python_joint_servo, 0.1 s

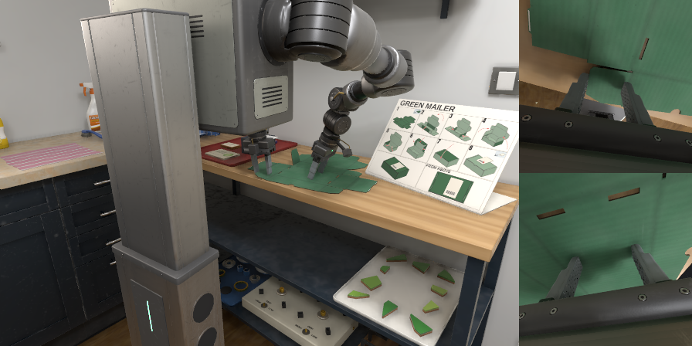R joints 76 10 -105 69 -52 3 59, 563 -24 17, 0 34 -94, -100 0 0, 72. L joints 79 24 -110 103 -62 -20 -13, 473 152 23, 10 -7 -99, 0 -100 7, 48. Torso joints 850. Base. Camera -510 -540 429, 77 55 -33, 58 -82 -3
right.servo_j([1.321, 0.172, -1.835, 1.200, -0.900, 0.060, 1.024])
right.gripper.move(0.072)
left.servo_j([1.381, 0.415, -1.928, 1.796, -1.085, -0.349, -0.233])
left.gripper.move(0.048)
torso.move(0.850)
base.move(0.000, 0.000, 0.000)

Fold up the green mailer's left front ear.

right.servo_j([1.306, 0.164, -1.843, 1.176, -0.885, 0.064, 1.008])
left.servo_j([1.408, 0.407, -1.908, 1.814, -1.106, -0.324, -0.205])
left.gripper.move(0.046)
